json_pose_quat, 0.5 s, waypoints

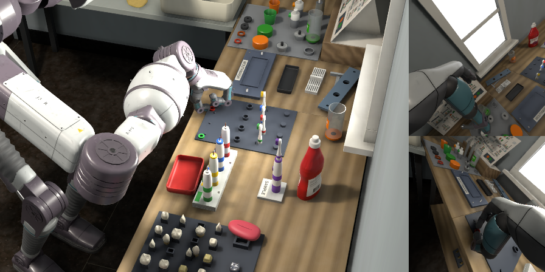R 472 290 1, 0 -1 -100, 57 82 -1, 2, tips 24 40 133, 27 71 136, 9 54 86. L 513 652 318, 0 0 -100, -100 0 0, 119, tips 21 13 152, 30 -130 154, 6 -130 154. Camera 1278 -934 1269, -41 60 -68, 83 55 -2
{"right": {"position": [0.472, 0.290, 0.001], "rotation": [0.001, -0.296, -0.955, 0.003], "gripper": 0.002, "thumb": [0.024, 0.040, 0.133], "index": [0.027, 0.071, 0.136], "middle": [0.009, 0.054, 0.086]}, "left": {"position": [0.513, 0.652, 0.318], "rotation": [0.000, -0.707, 0.707, 0.000], "gripper": 0.119, "thumb": [0.021, 0.013, 0.152], "index": [0.030, -0.130, 0.154], "middle": [0.006, -0.130, 0.154]}}

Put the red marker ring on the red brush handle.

{"right": {"position": [0.473, 0.288, 0.011], "rotation": [0.000, -0.296, -0.955, 0.006], "gripper": 0.001, "thumb": [0.025, 0.045, 0.131], "index": [0.028, 0.066, 0.134], "middle": [0.009, 0.054, 0.082]}, "left": {"position": [0.513, 0.653, 0.318]}}
